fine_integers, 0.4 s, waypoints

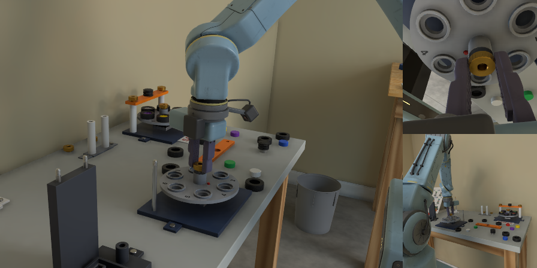R 493 250 83, 0 0 -100, 95 -33 0, 22. Base. Camera 224 867 367, 39 -86 -32, -90 -43 5
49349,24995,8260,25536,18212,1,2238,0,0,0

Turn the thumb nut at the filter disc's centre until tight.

50104,25759,8249,31014,4644,60,1487,31,-9,-1
